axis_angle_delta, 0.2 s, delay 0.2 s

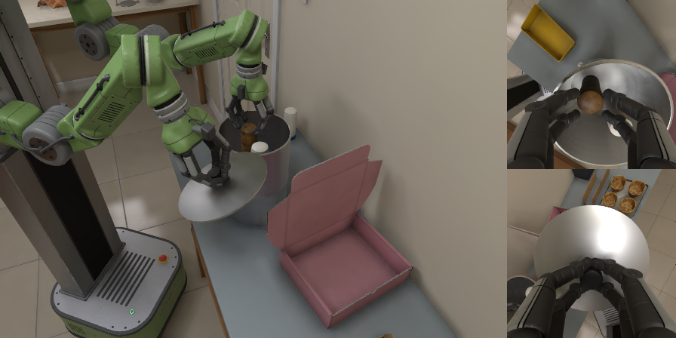R 592 -168 365, 42 3 -91, -37 -91 -20, 0, tips 20 -5 144, 18 6 145, -18 5 145, -18 -6 145. L 556 134 271, 0 0 -100, 99 -16 0, 33, tips 18 24 147, 18 -25 147, -18 -25 146, -18 25 147. Base. Camera 832 -648 881, -24 69 -68, 95 32 -1

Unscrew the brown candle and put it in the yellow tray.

right position: 0.0 0.0 0.0; thumb: -0.1 2.1 -1.3; index: 0.0 -3.3 -2.3; middle: 0.0 -3.3 -2.2; ring: 0.0 3.5 -2.4
left position: -0.1 0.0 -0.6; rotation: 0.00 0.00 -1.00 47.5; gripper: 3.3; thumb: 0.0 0.0 0.0; index: 0.0 0.0 0.0; middle: 0.0 -0.1 0.0; ring: 0.0 0.0 0.0
base: 0.0 0.0 0.0
